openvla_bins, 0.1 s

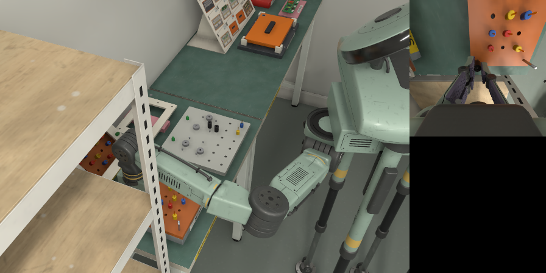R -183 199 1242, 1 71 71, 92 28 -29, 13. Base. Camera 1094, 0 -71 -71

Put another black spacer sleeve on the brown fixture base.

128 129 129 128 128 128 1 128 128 128
